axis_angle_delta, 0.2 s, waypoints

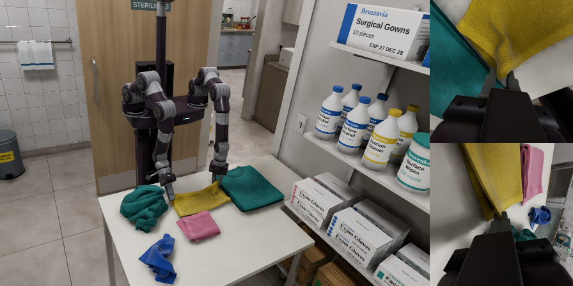R 441 -131 835, 74 0 -68, 68 1 74, 4. L 433 138 851, -1 0 -100, -71 -71 1, 26. Base. Camera 1498 -624 1815, -73 49 -48, 51 86 10

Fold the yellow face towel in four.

right position: 0.0 0.0 0.0; gripper: 2.2
left position: 0.0 0.0 0.0; rotation: -1.00 -0.02 -0.08 0.1
